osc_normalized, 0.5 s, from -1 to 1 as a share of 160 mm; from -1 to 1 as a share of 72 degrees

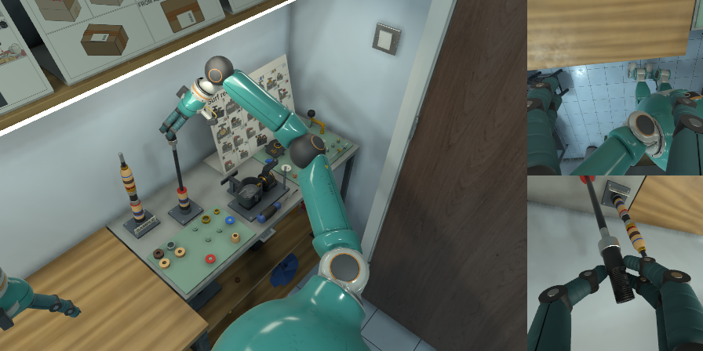R 682 -159 347, 39 49 -78, -55 80 24, 15, tips 0 -17 145, 12 17 147, -12 14 146. L 293 328 396, 0 0 -100, 0 -100 0, 126, tips 0 75 145, 12 -74 147, -12 -74 147. Base. Camera -176 228 1058, 55 -46 -70, -64 -77 1

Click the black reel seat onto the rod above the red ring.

[-0.001, -0.004, -0.226, 0.000, 0.000, 0.000, 0.99, 0.000, 0.000, 0.000, 0.000, 0.000, 0.000, 0.000, 0.000, 0.000, 0.000, 0.000, 0.000, 0.000, 0.000, 0.000, -1.00, 0.000, 0.000, 0.000, 0.000, 0.000, 0.000, 0.000, 0.000, 0.000, 0.000, 0.000, 0.000]
